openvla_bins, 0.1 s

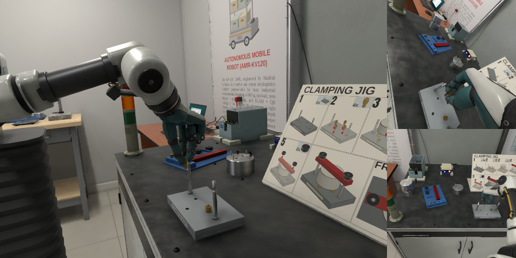R -21 63 596, 14 97 22, 46 -26 85, 3, tips 15 37 124, 24 54 125, 6 56 126, -10 43 56, -22 42 51. Base. Camera 282, -6 -98 -19

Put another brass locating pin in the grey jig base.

129 142 123 127 127 127 0 128 128 128 128 128 128 128 128 128 128 128 128 128 128 128 128 128 128
